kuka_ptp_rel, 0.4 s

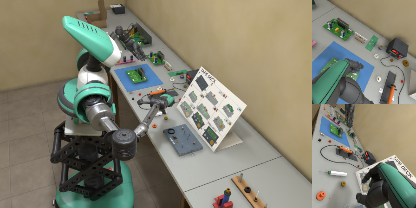R joints 112 75 -104 136 89 -29 -7, 424 -80 140, 24 24 -94, 37 87 32, 16, tips 15 25 124, 16 68 125, 6 44 75, -10 40 66, -21 39 60. L joints -14 47 65 127 83 -100 80, 365 424 203, 33 -72 -61, -53 -67 52, 96, tips 15 12 123, 21 -106 124, 4 -106 125, -13 -107 122, -28 -104 102. Torso joints 193. Base. Camera 127 -1288 1096, 16 79 -60, 98 -19 2

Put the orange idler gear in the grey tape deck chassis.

R: PTP_REL {A1 -2.20, A2 -6.98, A3 1.20, A4 -3.24, A5 12.73, A6 -8.83, A7 -15.82}
R: GRIP(15.9)
